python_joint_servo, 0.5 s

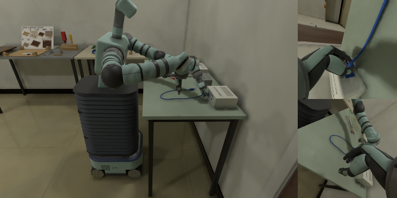R joints 23 96 -3 108 150 -83 -39, 437 -351 948, 10 -2 -100, 15 99 0, 26, tips 13 20 105, 20 59 106, 6 59 106. L joints 85 -1 -43 44 68 -60 -33, 635 -183 837, 49 2 -87, 0 100 2, 10, tips 13 -28 104, 20 -51 106, 5 -49 105. Torso joints 167. Base. Camera 277 -1131 1343, 0 87 -50, 100 0 0
right.servo_j([0.406, 1.670, -0.057, 1.886, 2.618, -1.454, -0.679])
right.gripper.move(0.026)
right.move_thumb(0.013, 0.020, 0.105)
right.move_index(0.020, 0.059, 0.106)
right.move_middle(0.006, 0.059, 0.106)
left.servo_j([1.490, -0.026, -0.747, 0.769, 1.194, -1.049, -0.573])
left.gripper.move(0.010)
left.move_thumb(0.013, -0.028, 0.104)
left.move_index(0.020, -0.051, 0.106)
left.move_middle(0.005, -0.049, 0.105)
torso.move(0.167)
base.move(0.000, 0.000, 0.000)

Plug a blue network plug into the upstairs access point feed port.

right.servo_j([0.425, 1.665, -0.073, 1.882, 2.615, -1.460, -0.672])
right.gripper.move(0.027)
left.servo_j([1.528, -0.035, -0.742, 0.665, 1.250, -1.007, -0.666])
left.gripper.move(0.000)
left.move_thumb(0.018, -0.067, 0.078)
left.move_index(0.015, -0.026, 0.093)
left.move_middle(0.004, -0.026, 0.090)
